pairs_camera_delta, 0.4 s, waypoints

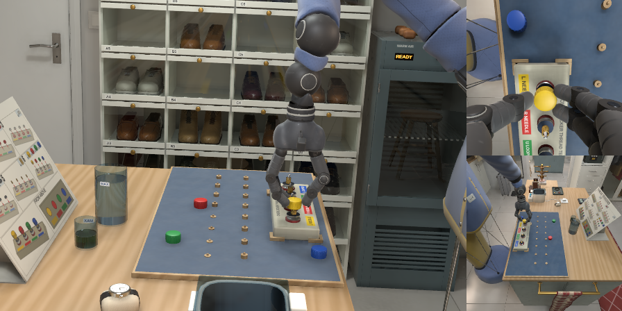R 138 91 1499, -3 96 29, -99 -6 8, 25, tips 0 -26 177, 15 22 178, -15 23 178. Camera 610, 4 -96 -29

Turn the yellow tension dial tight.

position x=-1 y=+1 z=-2 rotation rx=-1.5 ry=+38.5 rz=+11.8 grip=-18 thumb thumb_x=+0 thumb_y=+22 thumb_z=-8 index index_x=+0 index_y=-13 index_z=-5 middle middle_x=+0 middle_y=-16 middle_z=-6
